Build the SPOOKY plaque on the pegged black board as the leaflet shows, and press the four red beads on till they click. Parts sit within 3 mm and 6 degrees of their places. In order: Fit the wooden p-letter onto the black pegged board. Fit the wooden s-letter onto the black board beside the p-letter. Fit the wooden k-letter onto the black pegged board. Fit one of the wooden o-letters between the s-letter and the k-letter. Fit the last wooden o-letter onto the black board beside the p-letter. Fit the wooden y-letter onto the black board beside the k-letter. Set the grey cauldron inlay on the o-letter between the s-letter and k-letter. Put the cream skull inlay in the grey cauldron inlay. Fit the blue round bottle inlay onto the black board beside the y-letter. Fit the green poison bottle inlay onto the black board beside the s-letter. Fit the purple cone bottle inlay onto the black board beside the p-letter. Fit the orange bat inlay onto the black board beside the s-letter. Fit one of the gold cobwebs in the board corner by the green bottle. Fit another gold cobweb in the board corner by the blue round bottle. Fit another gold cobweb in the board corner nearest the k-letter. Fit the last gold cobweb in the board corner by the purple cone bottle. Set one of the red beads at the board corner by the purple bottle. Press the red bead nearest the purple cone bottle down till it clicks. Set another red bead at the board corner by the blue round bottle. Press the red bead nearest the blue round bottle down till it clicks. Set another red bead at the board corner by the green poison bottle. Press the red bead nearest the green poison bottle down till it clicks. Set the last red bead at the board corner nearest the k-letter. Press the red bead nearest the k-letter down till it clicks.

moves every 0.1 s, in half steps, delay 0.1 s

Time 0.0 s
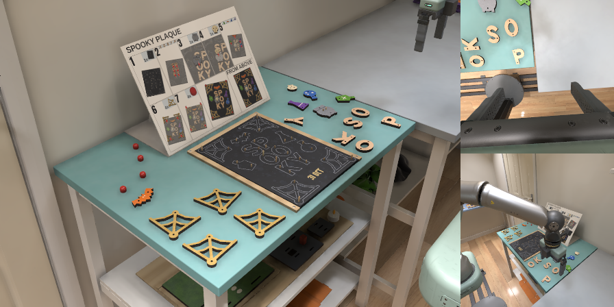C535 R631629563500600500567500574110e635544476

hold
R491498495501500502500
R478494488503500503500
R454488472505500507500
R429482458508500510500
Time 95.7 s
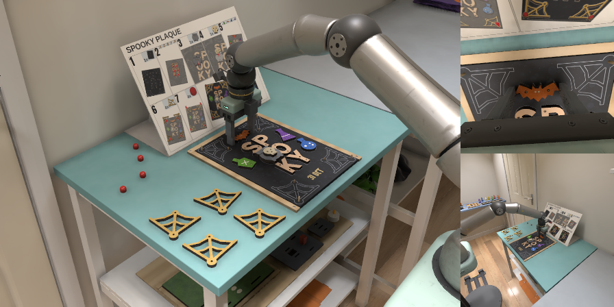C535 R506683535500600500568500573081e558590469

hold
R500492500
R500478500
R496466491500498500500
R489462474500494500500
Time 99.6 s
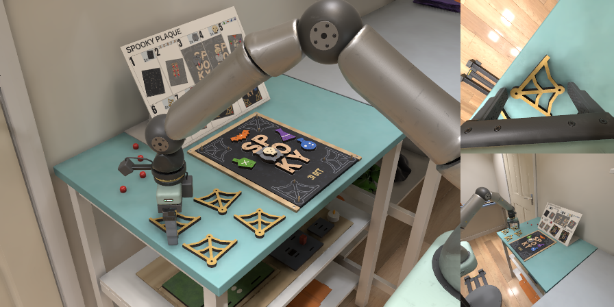C535 R469686450500600500496500600100e539572435

hold
hold
hold
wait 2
R500484500
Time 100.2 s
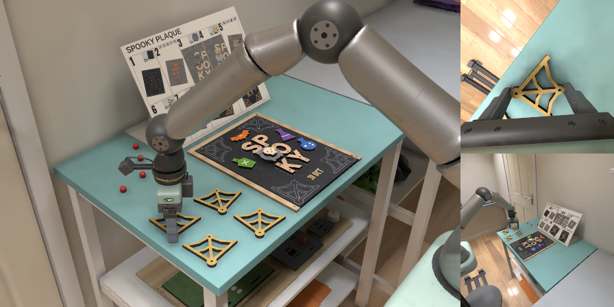C535 R469686450500600500496500600087e539572435

R502468504
R505456517500510500500
R511454537499524498500
R519462568499544498500
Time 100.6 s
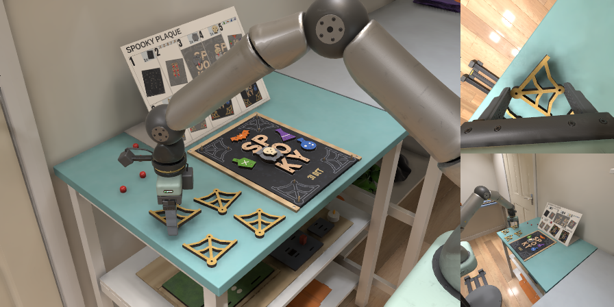C535 R469680452499600500499500600087e541569435

R526476595500560500500
R530488609500568500500
R534496614500572500500
R533502616502572499500
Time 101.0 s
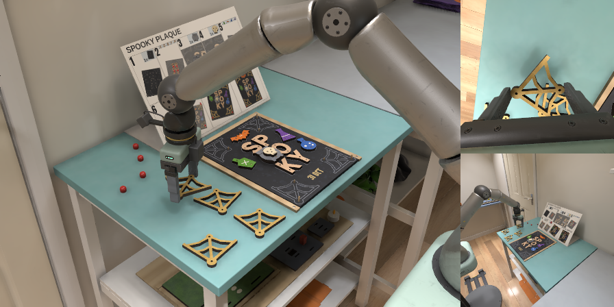C535 R474673471500600499541501591087e545568439

R532502614502572499500
R533500616501574502500
R534502614501572502500
R533506612502570499500
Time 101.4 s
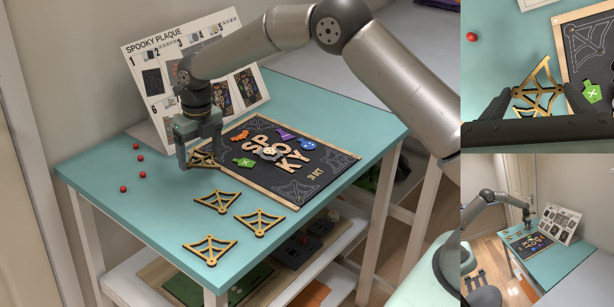C535 R482673496500600500584501555087e546574448

R528512603502566499500
R521520576500548500500
R515526548500530500500
R507518521503514501500
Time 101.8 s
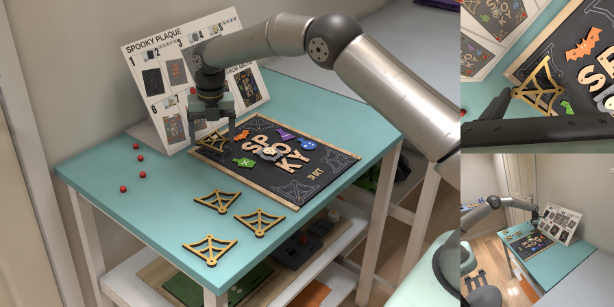C535 R488676518500600500600500510087e546585457

hold
R500498500
hold
hold
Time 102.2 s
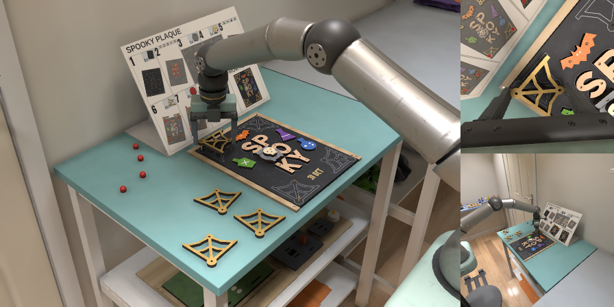C535 R489678521499600501600500504087e546587458

R500502500
R500506500
R500510500
R500514500
R498516501
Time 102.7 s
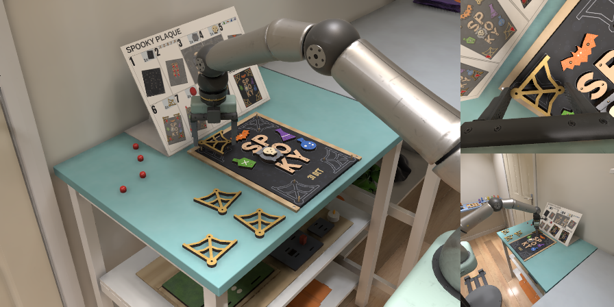C535 R489679521500600501600500504087e545588458

R500516500
R500512500
R500510500
R500506500
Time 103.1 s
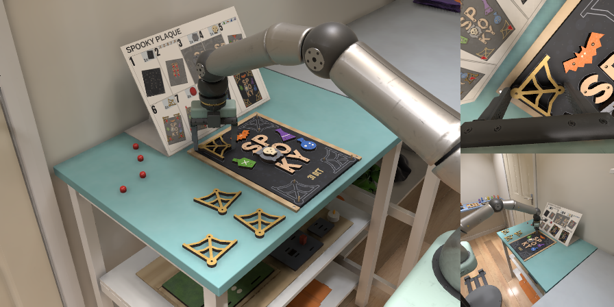C535 R489683521500600501600500504087e545589458

hold
hold
R500502500498500501511
hold
R500500500500500500500
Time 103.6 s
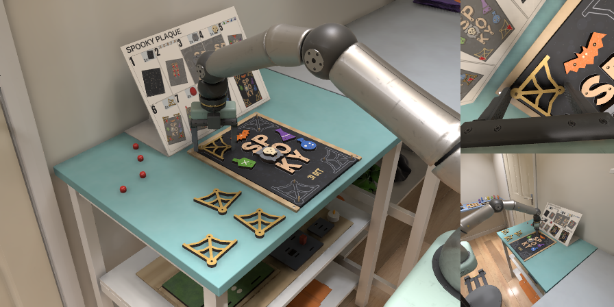C535 R489683521499600500600501504098e545590459

hold
R500490500
R500476500
R501464491499504498500
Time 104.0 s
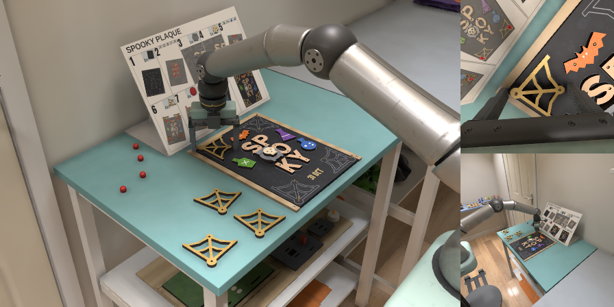C535 R489683521499600500600501504098e545590459

R503462475499510498500
R506468448500520500500
R513478417500532500500
R515488396500540500473
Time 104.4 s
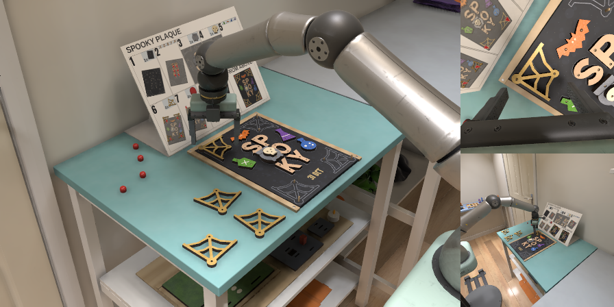C535 R489675515500600500600500495098e546581454

R515494385500542500500
R515500385500542500500
R515506390497542499500
R515512410497536499500
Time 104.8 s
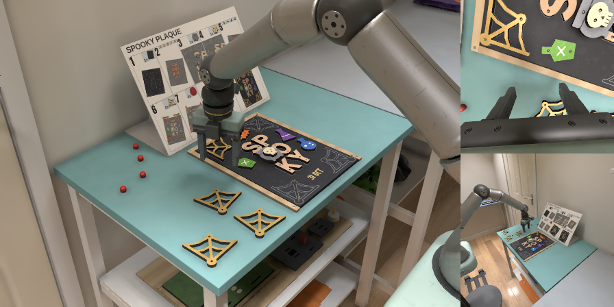C535 R493674491499600501593501464071e547565438

R509518438500524500500
R505518465500512500500
R501508487
R501502497
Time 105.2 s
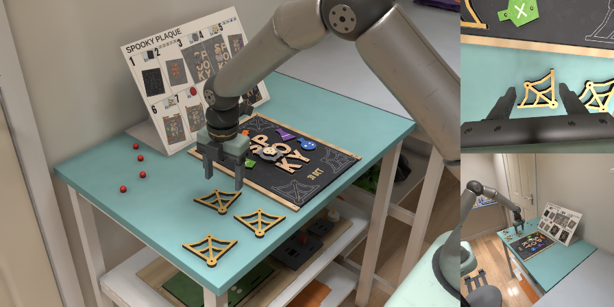C535 R495677476499600500584501446071e546560429

R500500500
hold
R500506500
R499520498499500498500
R499530498
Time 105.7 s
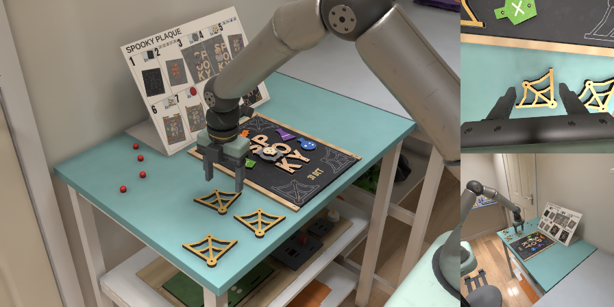C535 R495678475499600500584500446071e546560429

R500532500
R502528499
R500518500
R500510500
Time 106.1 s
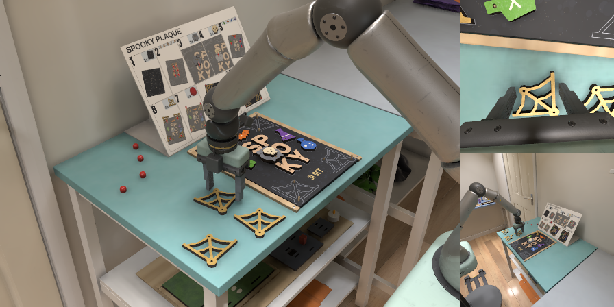C535 R495684475500600500584500446071e543564431

hold
hold
R500498500500500500480
hold
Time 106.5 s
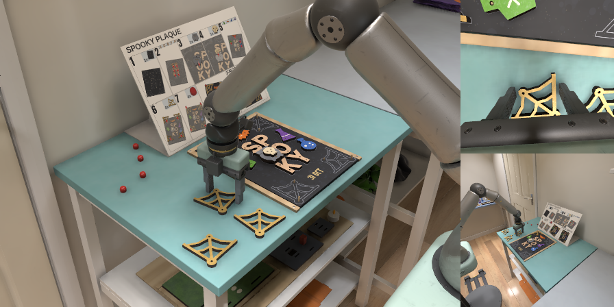C535 R495686475500600500584500446071e543564431

R500500500
hold
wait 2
R500484500
R503468501
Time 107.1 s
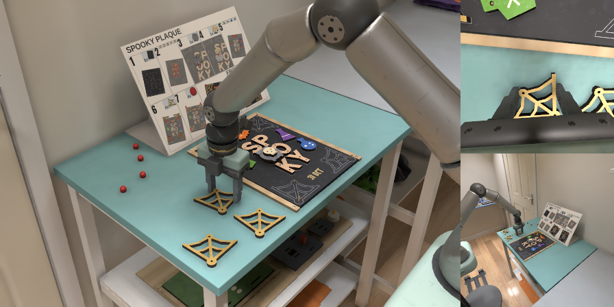C535 R495685475500600500584499446059e543564431

R516456508500492500500
R534454519500478500500e543466510
R564462534500462500500
R590476549500448500500
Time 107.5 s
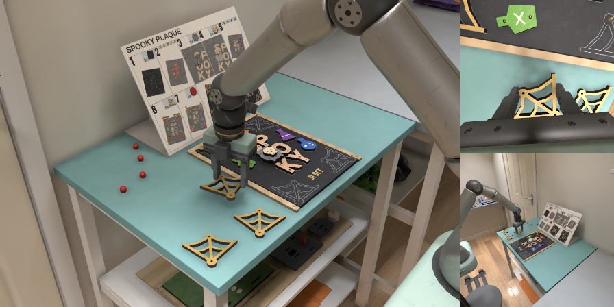C535 R501676478500600500590500457059e549559431

R604488557498438501500
R607496560497436499500
R609500559499436498500
R609502559500434500500
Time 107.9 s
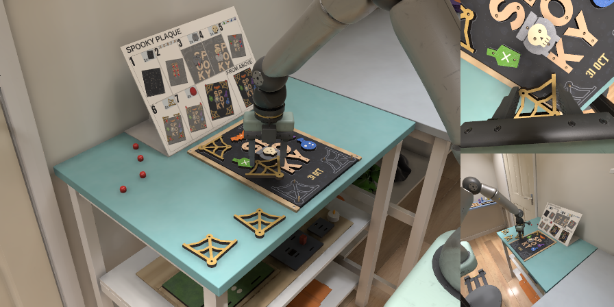C535 R524673491500600499600500502059e564553440

R609500559500434500500
R607500560500436500500
R604504557500438500500
R598512553500442500500
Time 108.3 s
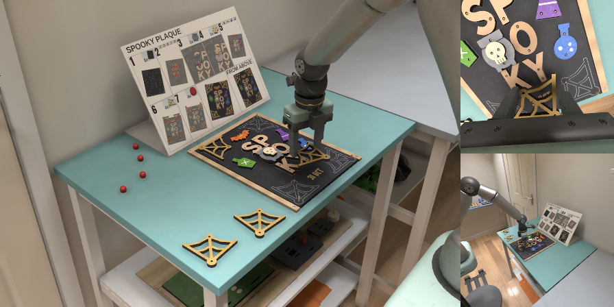C535 R548674504500600500586500550059e579551448

R573520539502456499500
R545524525502472499500
R520516511
R506506504499496498500
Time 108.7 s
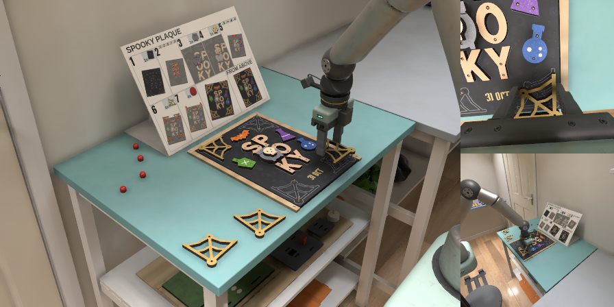C535 R562678512500600500568500573059e589553455

hold
R500500500500500500500
R500500500
R500502500
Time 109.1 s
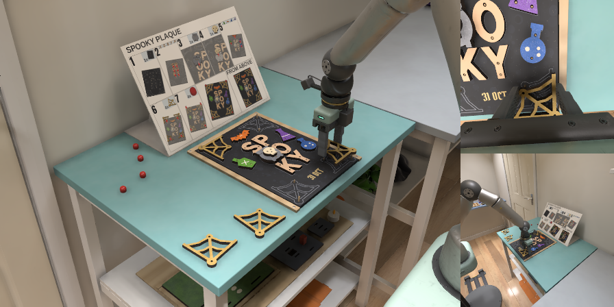C535 R562678512501600500568500574059e589554456

R500506500
R500510500
R500514500
R500516500
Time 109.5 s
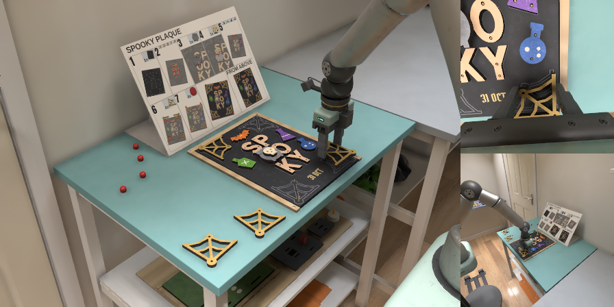C535 R562680512501600500568500574059e588554457

R500516500
R500512500
R500510500
hold
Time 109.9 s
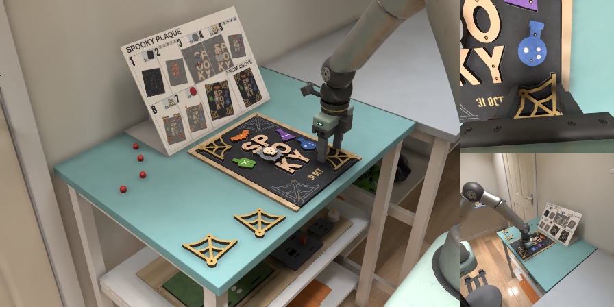C535 R562683512501600500568500574059e588556458

hold
R500500500500500500511
hold
hold
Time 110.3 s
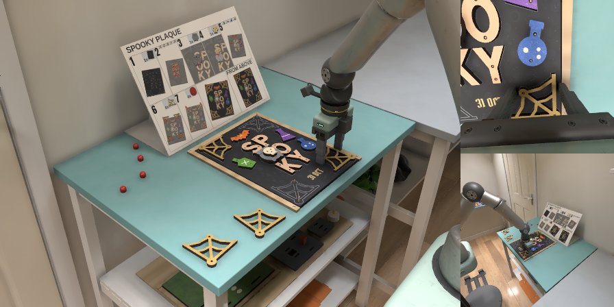C535 R562683512501600500568500574070e588556459

hold
R500498500
R500486500
R497470499
R488462486500496500500
R476464469500490500500
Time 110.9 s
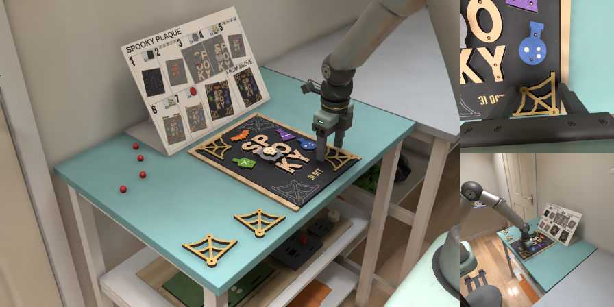C535 R562680512501600500568500574070e588555457

R456474440500480500500
R436482418498472501529
R427492407498470501500
R425498403500468500500
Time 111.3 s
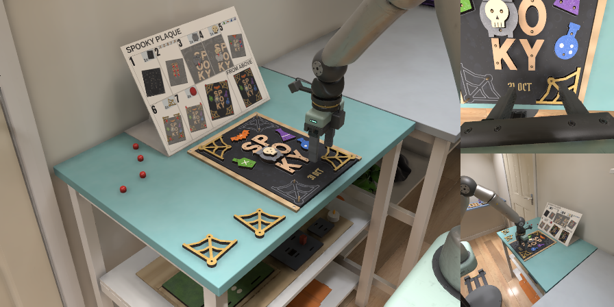C535 R552674499500600500556500583072e586549448

R422500400500468500500
R422500400500468500500
R423500402500466500500
R423500402498468501500
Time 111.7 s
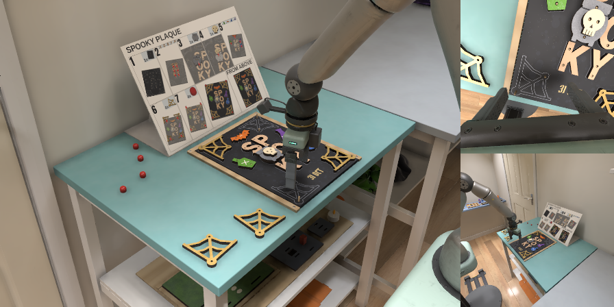C535 R535674477500600500534500594099e579545439

R426504405498470501500
R431510412500470500500
R449516435500478500500
R467520457498486501500
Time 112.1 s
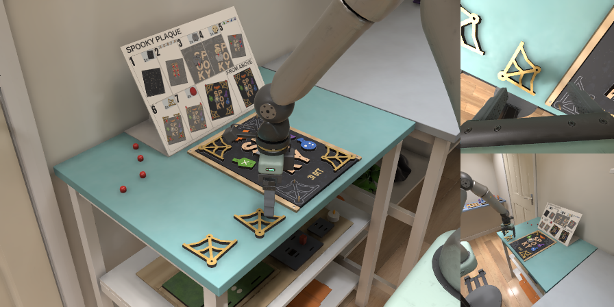C535 R519675456500600500511500599099e571546433

R485514480
hold
hold
hold
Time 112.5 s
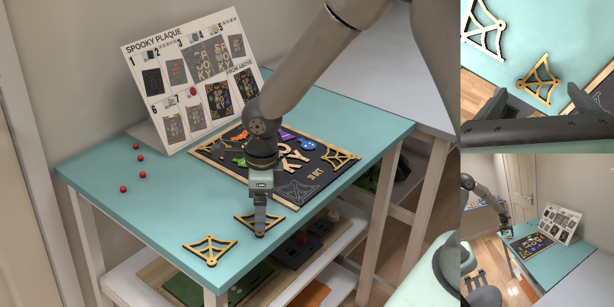C535 R515677451500600500504500600099e567547433

R499512503
R499526503
R501534502
R500530500
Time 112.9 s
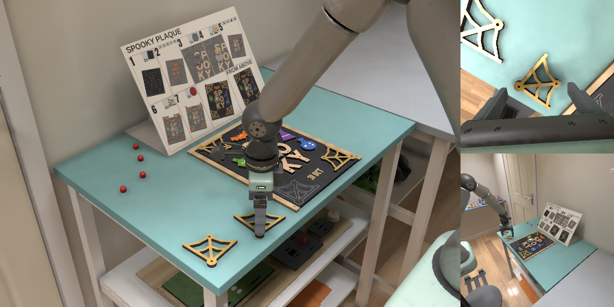C535 R515680451500600499505501600099e565549434

R500522500
R500514500503500501500
hold
hold
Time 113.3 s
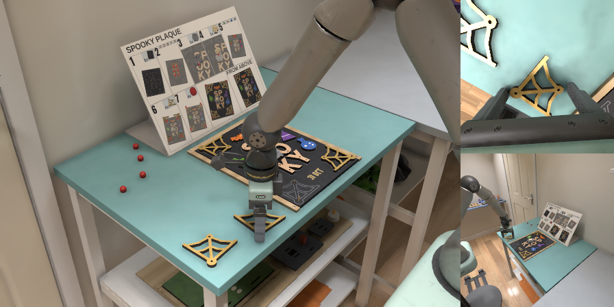C535 R515685451500600500505500600099e562551435

hold
R500500500500500500480
hold
hold
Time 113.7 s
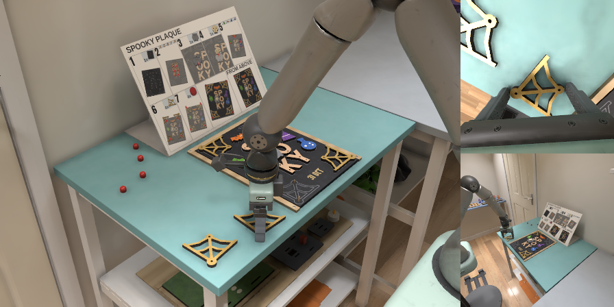C535 R515686451500600501505499600087e562551435

hold
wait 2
R500484500
R501468502
R512456512500498500500
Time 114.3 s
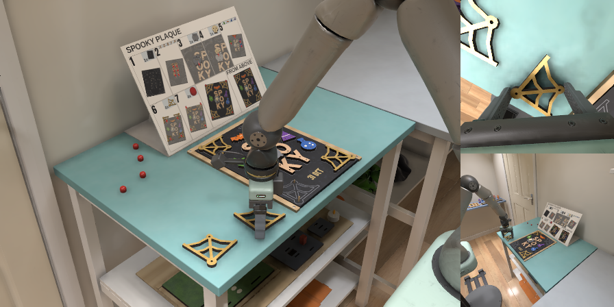C535 R515683451500600501505499600087e563550434

R525454529
R548462554498496501500e556482516
R567476572498492501500e559488528
R575494582500492500500e551496533
